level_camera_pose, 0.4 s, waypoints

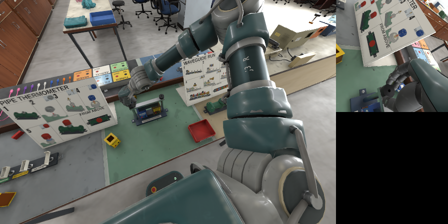R -201 485 357, 0 100 0, -95 0 32, 20, tips 15 28 124, 23 64 125, 5 62 125, -10 43 56, -22 42 51. Base. Head -24 57. Camera 656, 0 84 54, 100 0 0
R450621339500600500405500532020t500500500i500500500m500500500r500500500l500500500 B500500500 E500500

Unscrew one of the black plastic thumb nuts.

R450622339500600500409500543022t500498500i500502500m500501500r500499500l500500501
